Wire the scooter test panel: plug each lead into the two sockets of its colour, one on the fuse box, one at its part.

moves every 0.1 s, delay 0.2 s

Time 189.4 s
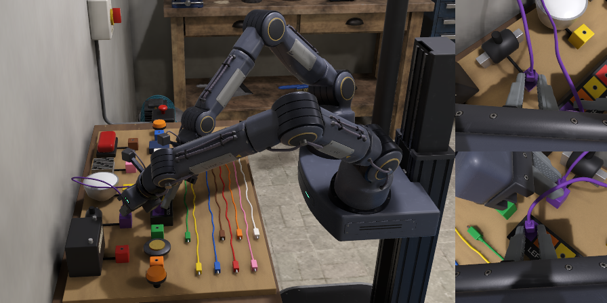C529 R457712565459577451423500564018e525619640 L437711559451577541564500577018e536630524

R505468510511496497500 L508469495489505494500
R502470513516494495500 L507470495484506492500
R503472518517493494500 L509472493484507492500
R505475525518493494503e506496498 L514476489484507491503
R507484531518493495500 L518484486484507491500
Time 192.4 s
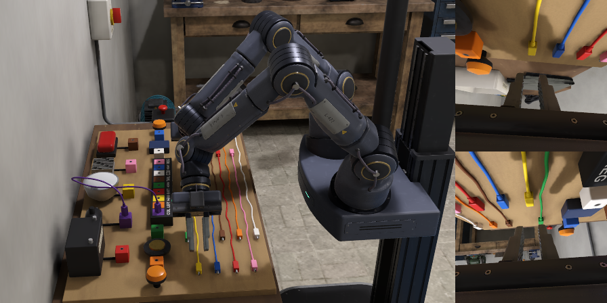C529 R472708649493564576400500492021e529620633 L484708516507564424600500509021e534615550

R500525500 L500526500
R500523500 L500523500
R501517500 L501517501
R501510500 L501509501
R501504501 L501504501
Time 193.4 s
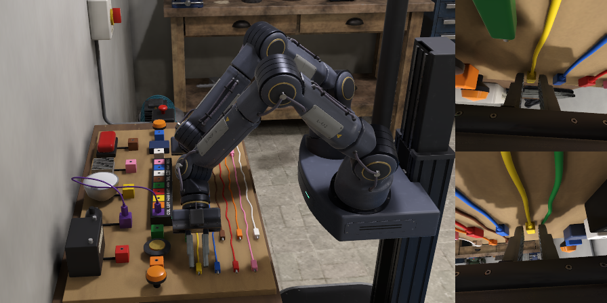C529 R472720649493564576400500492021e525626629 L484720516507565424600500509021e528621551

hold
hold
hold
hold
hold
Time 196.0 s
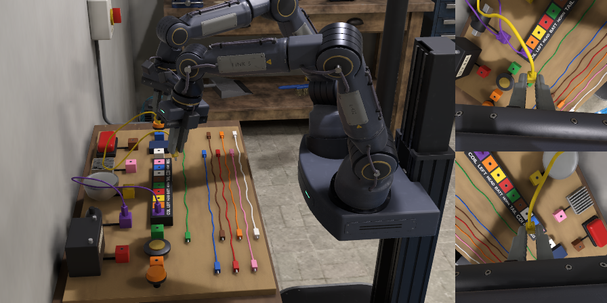C529 R451672607478596486412486545012e532608654 L466672567475596510579514560012e557602544

R474508479483507506500 L484508524516493508500
R477521483483507506500 L486521518516493508500
R480534488483507506500 L489534512516494509500
R485544493483506506500 L492543507516494509500
R490548496484506505500 L494547504514494508500
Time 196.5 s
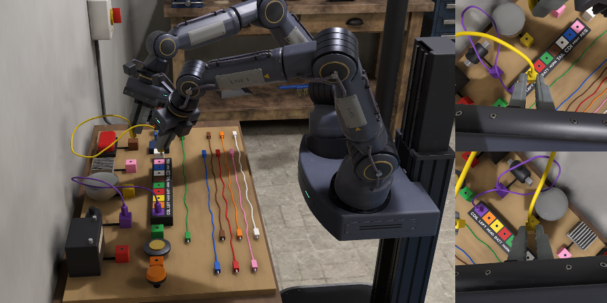C529 R438678596467587463419494558012e526612655 L458678578461587531569506572012e555604542

R495547499490504503500 L497546502508496505500
R499545501 L500544501
R502535501 L502535501
R502526501 L502525500500500500500
R502512501 L501512500
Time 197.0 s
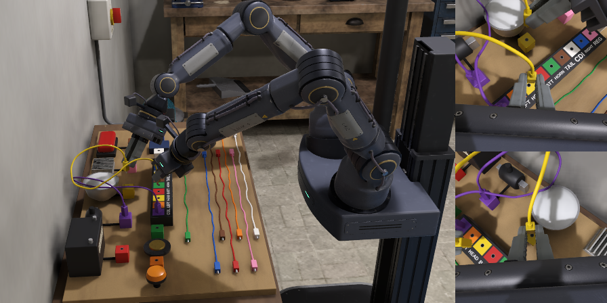C529 R434703595459577451423500564012e516620661 L456703580451577541564500577012e546613533

hold
hold
hold
hold
hold
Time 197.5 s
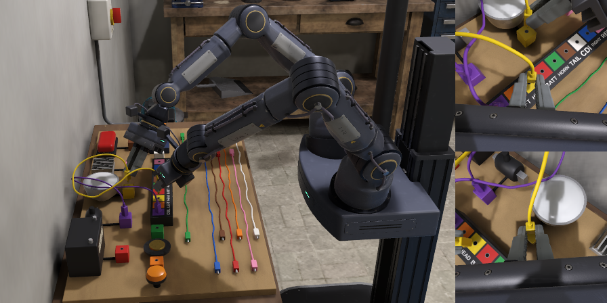C529 R434706595459577451423500564012e515621661 L456706579450576541564500577012e544615532

R501500500
hold
R501499500
hold
R501499500
hold
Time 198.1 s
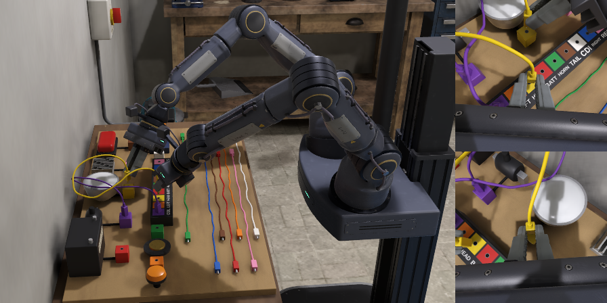C529 R434707594459577451423500564012e515621660 L456706579450576541564500577012e544615532

R501501500 L501502500
R500505500 L501506499
R500508500 L501509499
R500508500 L500508500
R501508500 L501508501
R501510501 L501511501
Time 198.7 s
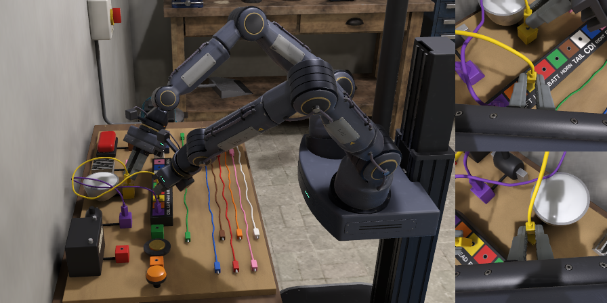C529 R434710594459577451423500564012e514623660 L456710579450576541564500577012e543617531

R501514500 L501514501
R501518500 L501518501
R501519500 L501517501
R500518500 L501518501
R501513500 L501513501
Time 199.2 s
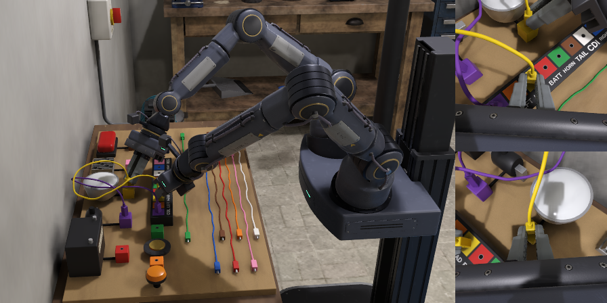C529 R434712594457575450424500565012e512625661 L456712579449575542564501577012e541619530

R501503500 L501504501
R501498500 L501499501
L501498501
R501497500
hold
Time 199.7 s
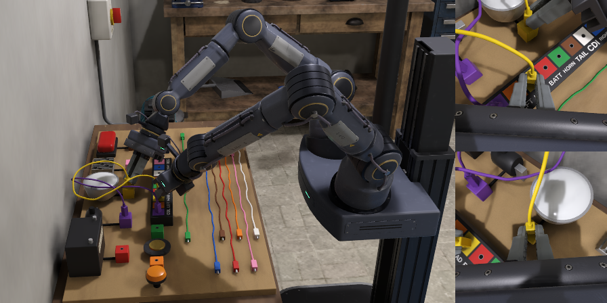C529 R434712594459577451423500564012e513625660 L455712579450576541564500577012e542618531

hold
R501498500500500501510 L501498501500500500510
R501498500499500501506 L501498501500500500506
hold
hold
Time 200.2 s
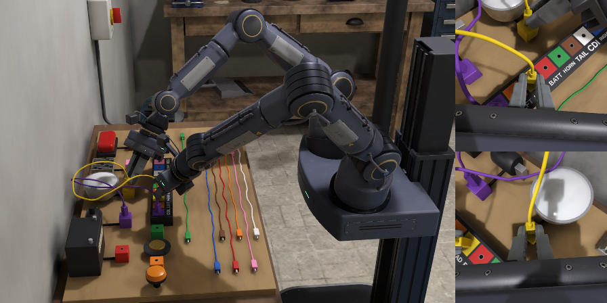C529 R434712594458577451423500564019e513624660 L455712579451577541564500577012e541618531

hold
R501500501 L502500500
R503493503501500500500 L503493498
R506480507 L507480495
R508470508505498498500 L509470494496502498500
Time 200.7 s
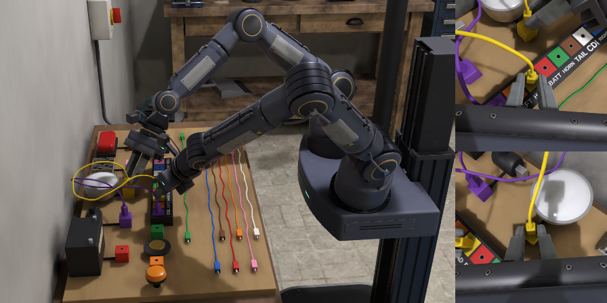C529 R434711594458576451423500564018e513624660 L456711579451577541564500577018e542618531

R508469507511495496500e516486483 L508469496489505495500
R509470507516493495500 L507470494485507492500
R514471512517493495500 L512472489484507491500
R521476517518494495503 L518476482483507491503
R527484522518494494500 L523483478483507492500
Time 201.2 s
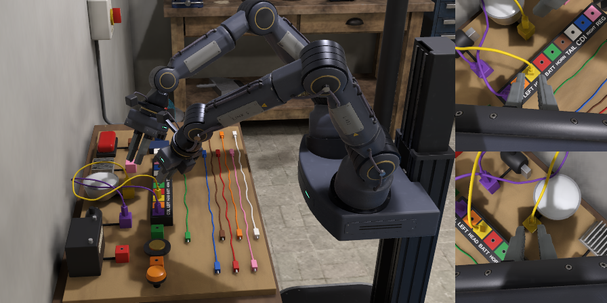C529 R438697598466586462419494558018e521617656 L460697575460586532570506571018e549609538

R532491526518493494500 L527490474483507492500
R535497529518493494500 L530496471484507491500
R539499531518493494500 L533499468483507491500
R542500534518493494500 L535500466483507491500
R544500536517493494500 L537500465484507492500
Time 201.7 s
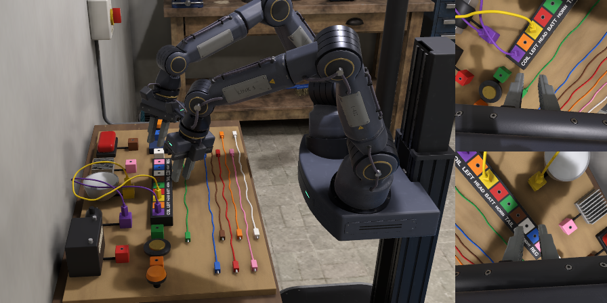C529 R455691612480597491411485543021e532608653 L474691560478597506581515557021e558602543

R545500537517493494500 L538500464484507492500
R545502536517493494500 L537501464484506491500
R545504536518493494500 L537502464483507491500
R543507535518493494500 L536505464483507491500
R542510534518493494500e517493496 L535509466483507491500
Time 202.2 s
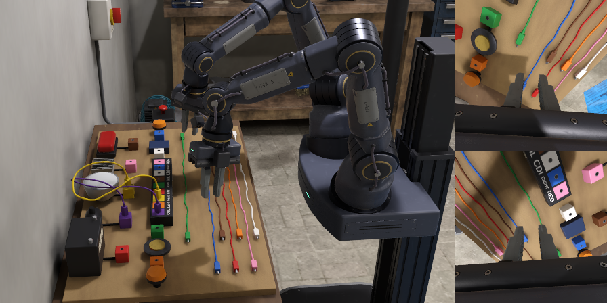C529 R475691629488598517405484528021e542601656 L492691543491598481588516544021e566599543

R540514531518493494500 L533513469484507492500
R536516528517493494500 L530515472484507492500
R531518525517493494500 L526517475483506491500
R527519522518493494500 L522519479483507491500
R520518517518493495500 L517518484484507492500
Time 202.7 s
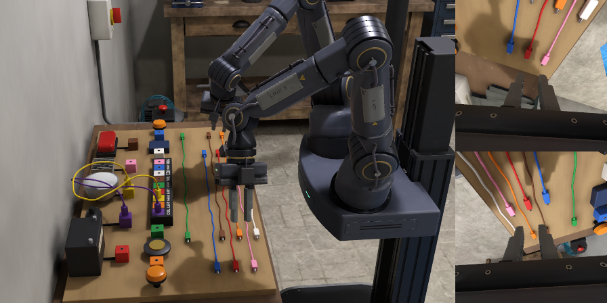C529 R497699647494587549401488509021e550598653 L510699525503587451596512526021e568598543

R515517512518493495500 L513517489484507492500
R509515507517494494500 L508514494484506492500
R505514503516494494500 L504512498484507492500
R502510501512495496500 L501508500487505494500
R501504501506497498500 L501503501494502497500
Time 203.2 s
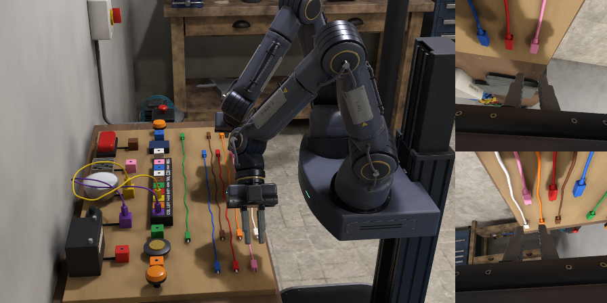C529 R503708652494568573400498494021e546606637 L515707519507568427599502511021e553603547

hold
hold
hold
R500511501 L500512501
R500523501 L500524501
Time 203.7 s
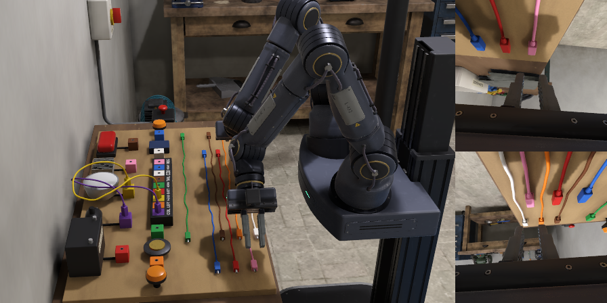C529 R504709652494564576400500492021e546608633 L515708519507564424600500509021e550604549

R500526501 L500527500
R500520500 L501521500
R501512500 L502513501
R501507500 L501507501e494506497
hold
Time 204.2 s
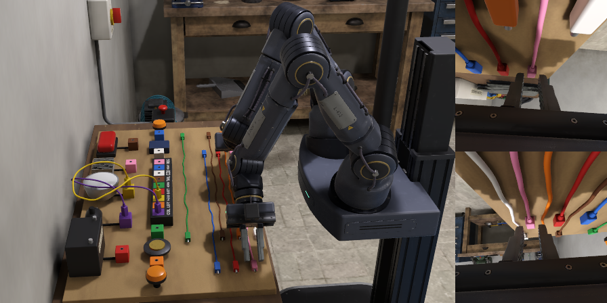C529 R503719652494564576400500492021e541614628 L515719519507564424600500509021e540610550

hold
R501499501
R501499501500499500479 L501499501500500500479
R501500501
hold
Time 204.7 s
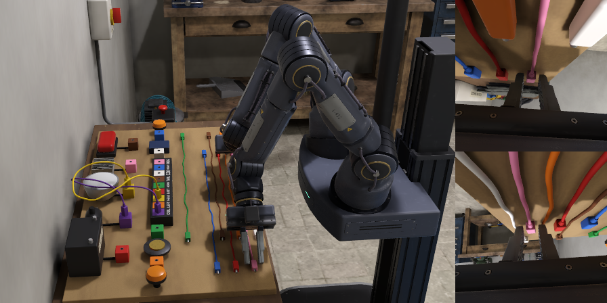C529 R503720652493564576400500491021e541614628 L515720519507564424600500509021e539611549

hold
hold
hold
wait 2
R501485500497501501500 L501485502502499501500
R501470499494503502500e516476523 L501470503505498503500
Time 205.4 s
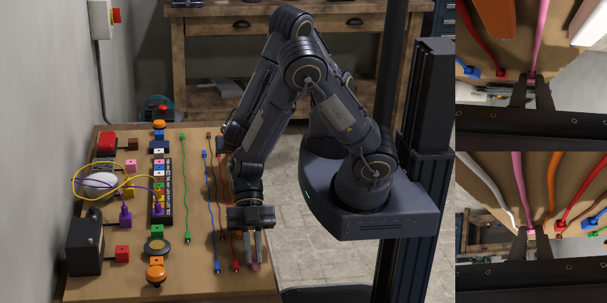C529 R503720652493564576400500491012e541614627 L515720519507564424600500509012e539611549

R503458499489505504500 L502458506510496506500
R503454499485506505500 L502453509514494507500
R503455499483507505500 L501453518516493508500
R502457499483507505500 L500455527516493508500
R502461497484507505500 L498460537515493508500
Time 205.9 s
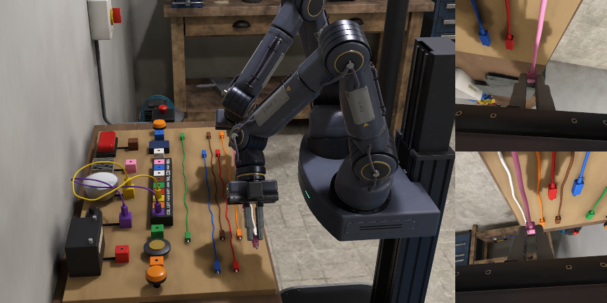C529 R504700651494579561400492500012e552599649 L515700523505579438598507518012e566599544

R501465495484507506500 L497465544515493508500
R498471494484507505500 L494470550515493508500
R493477494485506505500 L490476552514494507500
R486482493486505505500 L485482553514494507500
R480485491486505505500 L481486554514494507500
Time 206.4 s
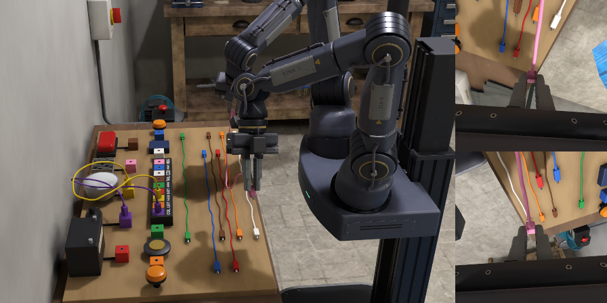C529 R503683648492593537402486516012e562593670 L512682546499592462593515532012e580596544

R476490491486506504500 L478491554513495506500
R472494491487506504500 L474494554512495506500
R469496491488505504500 L472497552512495506500
R466497490487504505500 L471497552512495507500
R464498490487504505500 L469498551512495507500
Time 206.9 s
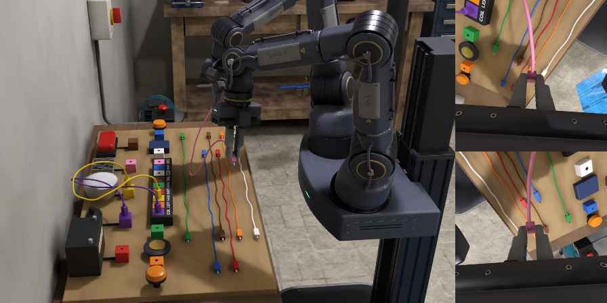C529 R489678643488598515406484529012e559594673 L500678574491598483588516545012e571597548

R462498491487505504500e483504492 L468498549512495507500
R459498492487506504500 L465499548513495507500
R456498493486506505500 L463499546513494507500
R454498493485506505500 L461499544514494507500
R451498493484506506500 L460498544515494508500
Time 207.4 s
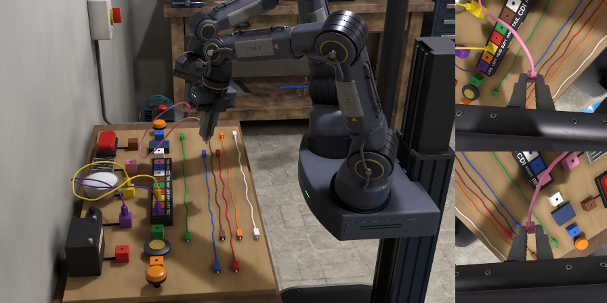C529 R471677639482598495410485540012e552596671 L484677597481598502582515555012e559598553

R450500492484506506500 L459500541515494509500
R450503491483506506500 L460503538516493510500
R454512491482507506500 L463513531517493510500
R460523491482507506500 L467523523517493509500
R468534490482507507500 L474534515516493509500
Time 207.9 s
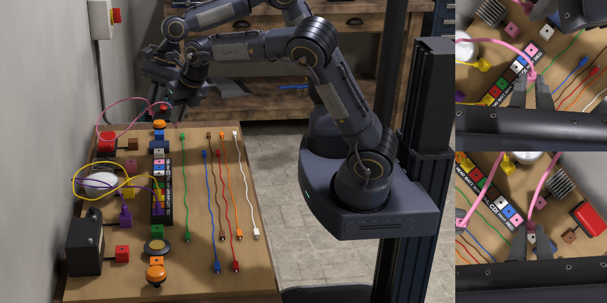C529 R444678635471591470416491554012e537603671 L463678619466591524573509568012e546603561

R477540490483507506500 L481541508515493509500
R488543491488505504500 L490543505511495507500
R496541491494502502500 L496541504506498503500
R501533492e485515500 L500534503502499501500
R502524494e489511497 L501526503
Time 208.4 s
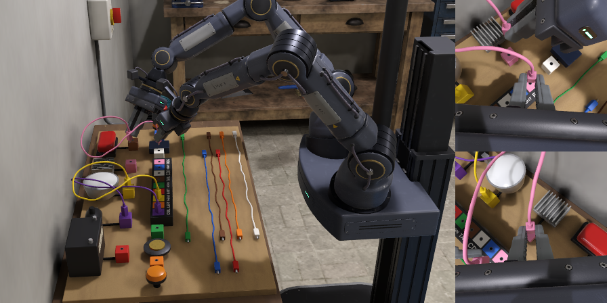C529 R431698630459577451423500564012e522613677 L452697626451577541564500577012e535611562

R503512497e494506498 L502513502
R502505499e497503500
Re499502500
hold
hold
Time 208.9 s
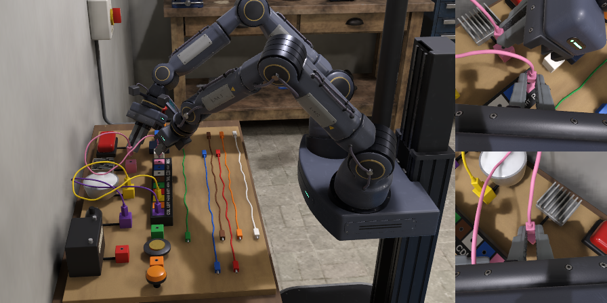C529 R431707628459577451423500564012e518618678 L452707627451577541564500577012e531615565

hold
L501499499
R502499499
L501499499
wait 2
R500503499 L500503499
R500507499 L500507498
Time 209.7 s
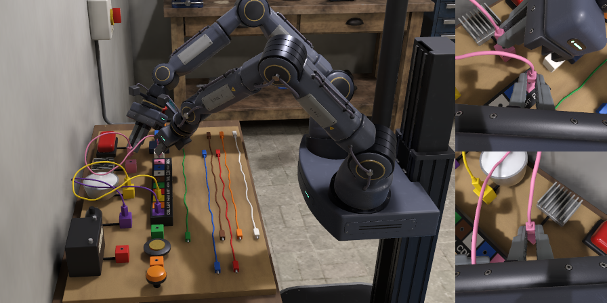C529 R431707628459577451423500564012e518618678 L452706627451577541564500577012e531615564

R500509500 L500509498
R500507500 L501508499
R501509499 L502510500
R501512499 L501513500
R501516500 L501516500
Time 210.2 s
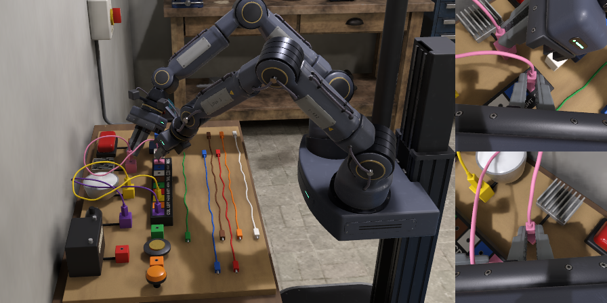C529 R431710628459577451423500564012e516620678 L451710627451577541564500577012e529616565

R501518500 L501519500
R501517499500500499500 L501517499
R501516499 L501516499
R501508499 L501508499
R501499499 L501499499
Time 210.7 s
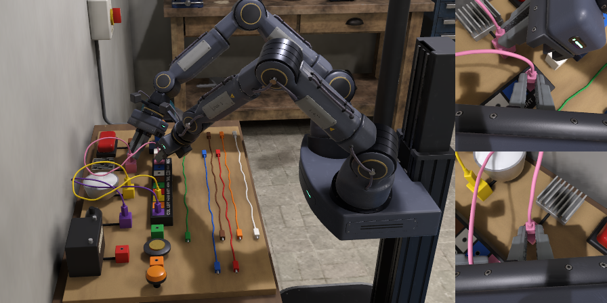C529 R431712628457575450423499564012e514622680 L451712627449575542564500577012e528617565

R501497499 L501498499
L501497499
hold
hold
R501497500500500500510 L501498499500500501510
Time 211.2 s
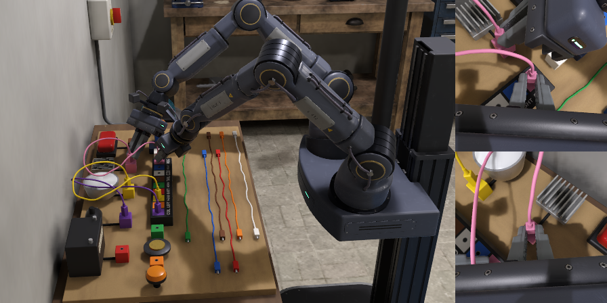C529 R431712628459577451423500564012e515621679 L451712627451577541564499577012e528617565

R501497500500500500506 L501498499500500501506
hold
hold
hold
hold
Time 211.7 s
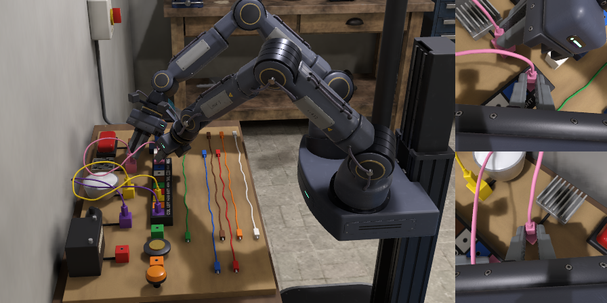C529 R431711628459577451423500564022e515621678 L451712627451577541564500577012e528617565

hold
hold
R503493502 L504493498
R506480506501500500500 L507480495499501499500
R508470507505498499500 L509470493495502497500
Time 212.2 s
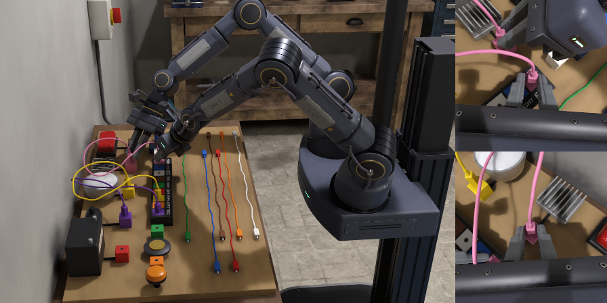C529 R431711628459577451423500564018e516620679 L451711626451577541564500577018e529616565

R508467507511495497500 L508468492489504495500
R510470507516494495500 L510470490485506493500
R516472511518493494500e517484473 L514471484484507491500
R523476515518493495503 L520477477484507491503
R529484519518493495500 L526484472484507491500
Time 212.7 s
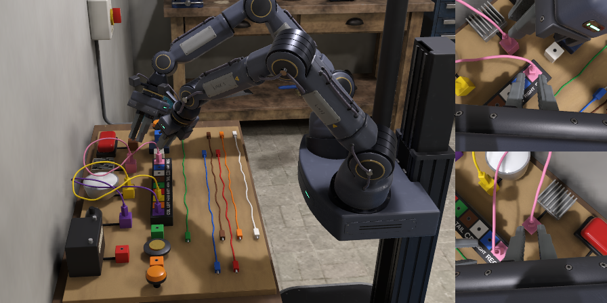C529 R435697632466586462419494558018e525611670 L456697622460586531569507572018e537609563

R535492523518493494500 L530492467484507491500
R539497526518493494500 L534497462483507492500
R542499529518493494500 L537500458483507492500
R545500531517493494500 L539500455484507491500
R547500532517493494500 L541500453484507491500
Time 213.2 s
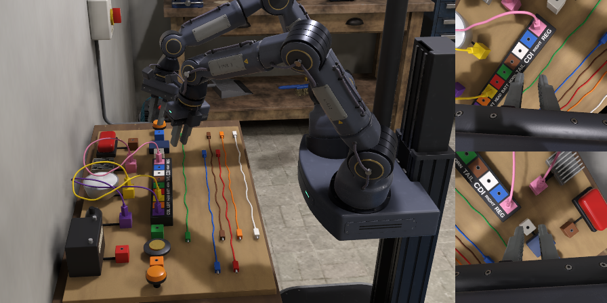C529 R452691644478597488411485544021e537603667 L470691605477597507580515559021e546604560

R547500532517494495500 L541500453484507492500
R546501532517494495500 L540501454484506492500
R546503531517493494500e524491501 L540503454484506491500
R546506531518493494500 L540506454484507491500
R545510531518493494500 L539510455484507491500
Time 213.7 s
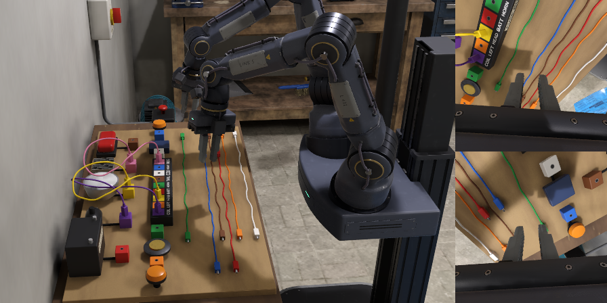C529 R475691661487598516405483528021e551596669 L491691581491598481588517544021e557599554

R542513529517493494500 L537513458484507492500
R540517528518493494500 L535516460483507491500
R535518524518493494500 L531517466483507491500
R530519520518493494500 L526519471483507491500
R523518515518493494500 L519518478484507492500
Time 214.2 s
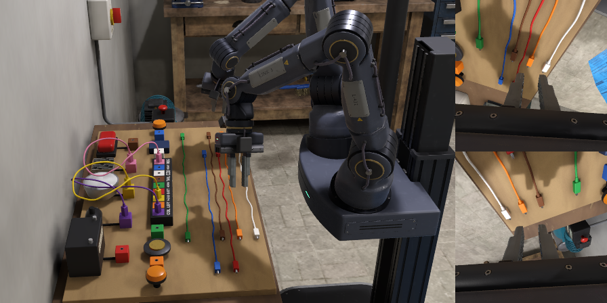C529 R497698676493589546401487510021e557594667 L510697558502589454595512527021e561598553

R517517511518493494500 L514517484483507492500
R510515507517494495500 L509515491484507492500
R504513503516494495500e484519452 L505513497484507492500
R502509500512495496500e488517462 L502509500488505494500
R501504500506497498500 L501504500494502497500
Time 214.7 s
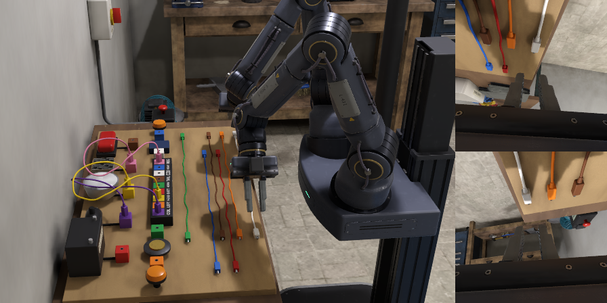C529 R506707682494570571400496495021e550600646 L518707549506571429599503512021e547603562

L501500501
L501499501
hold
hold
hold
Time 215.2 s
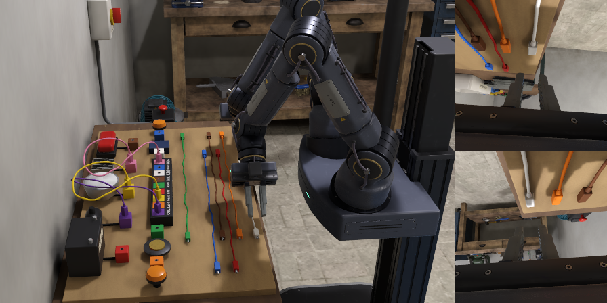C529 R506709682493564576400500491021e549603642 L518708549507564423600500509021e543604565

L501500501
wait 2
L501500500
R501500500
R500502500 L501502500
R500512500 L501512500
R500522500 L500522499
R500524499 L500524499
R500520499 L500520500
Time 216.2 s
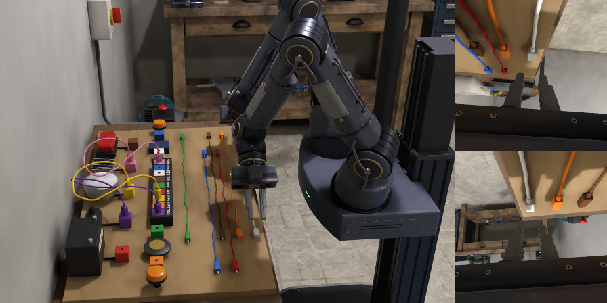C529 R506714682493564576400500491021e545606638 L518713549507564423600500509021e539607567

R501513500 L501513501
R501507500 L501506500
L501502500
hold
hold
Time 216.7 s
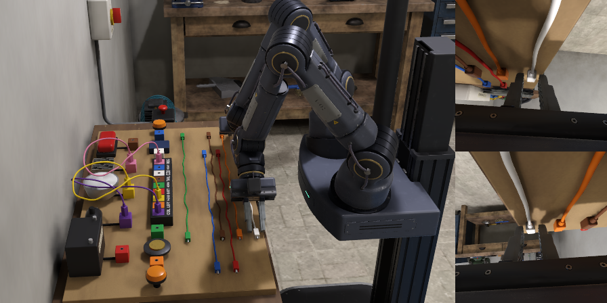C529 R506720682493564576400500491021e541610634 L518720549507564423600500509021e534611569

R501499501500500500479 L501499501500500500479
hold
R501500500 L501500500
L501500500
hold
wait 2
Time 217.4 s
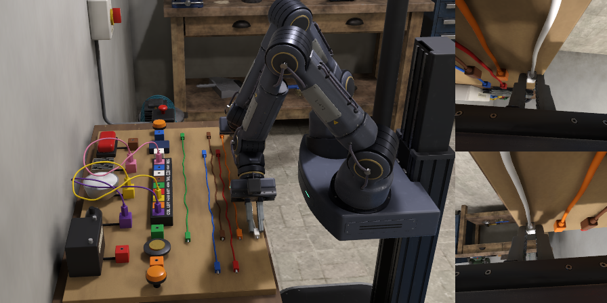C529 R506720682493564576400500491012e541610634 L518720549507564424600500509012e534611569

hold
R501485499497501501500 L501484501503499502500
R501469498493502502500 L501468503506497503500
R503455498488505504500 L503455505511495506500
R504452498485507505500 L502452507514494508500
R504453496483507505500 L501453511516493508500
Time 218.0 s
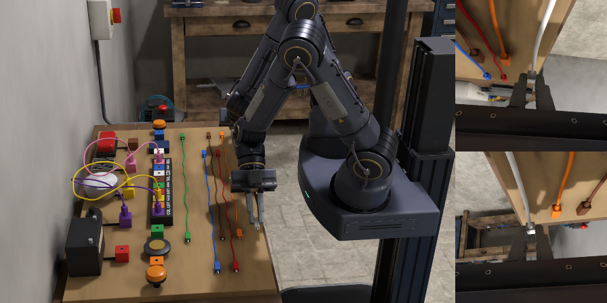C529 R506709681494571570400496495012e550600647 L518709550507571430599503513012e547603561

R503456494483507505500 L500456517516493508500
R502459490482508506500 L499459524517492509500
R502465488483508506500 L498464529516492509500
R496470485482507506500 L492469533517493509500
R489475482482507505500 L485475536517493508500
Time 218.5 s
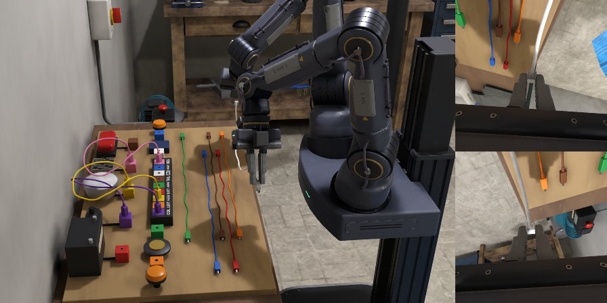C529 R507689678493588547401487509012e566592677 L518689559502588452596512526012e570596550

R481481479482507505500 L476482539517493508500
R474487478482508506500 L469488541517492509500
R468493477482508506500 L462493541517493509500
R463496476482507506500 L457496541517493509500
R459497476482507506500e483499478 L454498539517493509500
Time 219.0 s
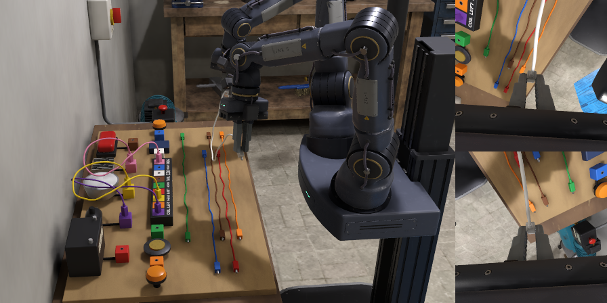C529 R496678666488598515406484529012e570593688 L504678581491598483588516545012e571596550

R458497477483507506500 L453498537516493509500
R456498477482507506500 L451498536517493510500
R456498478482507507500 L451499533517493510500
R456499480482507507500 L451500529517493509500
R458501481482507506500 L453502526517493509500
